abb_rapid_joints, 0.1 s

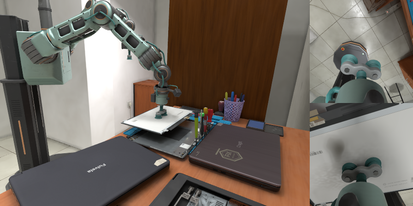R joints 120 17 -20 76 -12 -42 29, 599 -477 57, 1 0 -100, -71 -71 0, 0. L joints 142 -8 51 84 46 -56 7, 504 -40 279, 0 0 -100, 0 -100 0, 40. Torso joints 574. Camera 392 -1233 335, 22 94 -27, 98 -22 2
T_ROB_R: MoveAbsJ [120.2,16.6,-19.7,76.3,-12.2,-41.9,29.5], vmax, fine, tool0;
T_ROB_R: g_MoveTo 0.0;
T_ROB_L: MoveAbsJ [142.4,-8.4,51.3,84.4,45.8,-55.7,7.1], vmax, fine, tool0;
T_ROB_L: g_MoveTo 40.0;
Set_torso [574.1];

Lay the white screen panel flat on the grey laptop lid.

T_ROB_R: MoveAbsJ [122.8,16.9,-21.3,78.3,-12.5,-42.6,28.2], vmax, fine, tool0;
T_ROB_L: MoveAbsJ [142.4,-8.3,51.3,84.5,45.8,-55.6,7.1], vmax, fine, tool0;
